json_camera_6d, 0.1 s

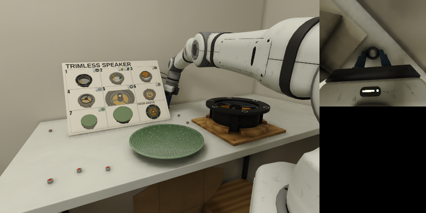R 36 -5 950, -22 91 34, 34 -26 90, 40. Camera 276, -2 -96 -27
{"arm": {"position": [0.036, -0.005, 0.950], "rotation": [-0.916, -0.313, 0.251, 0.337, -0.261, 0.905], "gripper": 0.040}}

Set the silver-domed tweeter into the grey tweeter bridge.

{"arm": {"position": [0.036, -0.013, 0.948], "rotation": [-0.916, -0.313, 0.251, 0.337, -0.261, 0.905], "gripper": 0.001}}
